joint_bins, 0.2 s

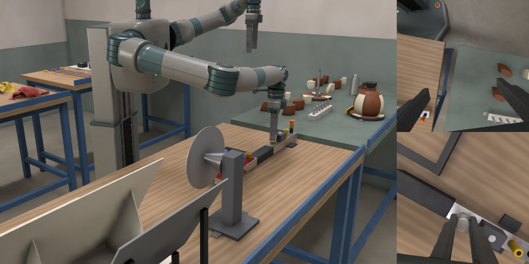R joints 81 17 -92 87 -99 86 -111, 627 -23 71, 0 0 -100, -4 100 0, 24. L joints 112 68 -83 121 -68 109 -123, 447 377 370, 0 0 -100, 0 100 0, 128. Torso joints 767. Base. Camera 830 -1605 648, -30 89 -33, 95 31 -1

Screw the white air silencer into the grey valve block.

127 128 129 127 127 129 150 0 128 128 128 128 128 128 128 255 128 128 128 128
